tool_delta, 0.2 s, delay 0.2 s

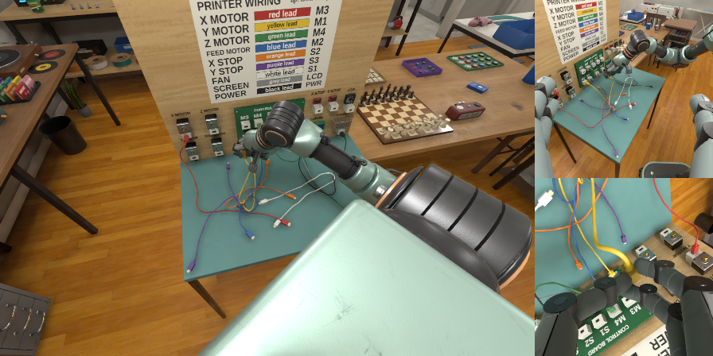R -55 496 484, -37 81 45, -89 -45 8, 0, tips 0 -1 139, 12 18 146, -12 2 142. L -351 192 113, 70 29 65, 68 0 -73, 126, tips 0 75 145, 12 -74 147, -12 -74 147. Base. Camera 747, 0 78 62, 100 0 0

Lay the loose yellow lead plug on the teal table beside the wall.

R492503502498497504500t500521484i500475490m500493496 L500500500500500500500 B500500500
